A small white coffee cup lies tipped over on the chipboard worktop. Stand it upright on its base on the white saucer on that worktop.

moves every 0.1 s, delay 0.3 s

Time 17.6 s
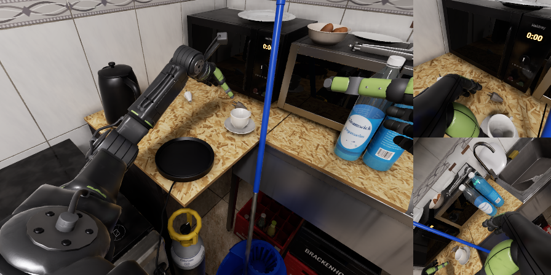C539 R547530309468531590592534521096t515488623i521606624m504606625r487607622l472604602e604517228 L516583426563576514520502402096t515513623i521396625m504394625r487393622l472397603e446584342

hold
hold
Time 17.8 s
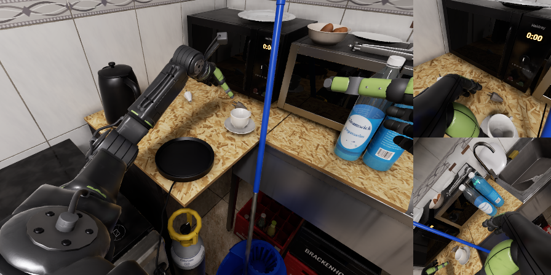C539 R547530309468531590592534521096t515488623i521606624m504606625r487607622l472604602e604517228 L516583426563576514520502402096t515513623i521396625m504394625r487393622l472397603e446584342

done
